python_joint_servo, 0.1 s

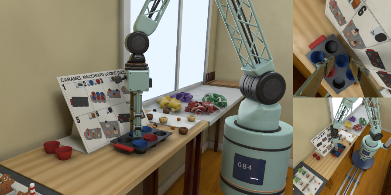R joints 47 24 130 0 26 -1, 406 -404 54, 0 0 -100, -73 -69 0, 63. Torso joints 13. Base. Camera 1216 133 397, -84 -50 -21, -52 85 2
arm.servo_j([0.823, 0.420, 2.268, 0.006, 0.455, -0.012])
arm.gripper.move(0.063)
torso.move(0.013)
base.move(0.000, 0.000, 0.000)

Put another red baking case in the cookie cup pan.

arm.servo_j([0.822, 0.410, 2.265, 0.006, 0.468, -0.012])
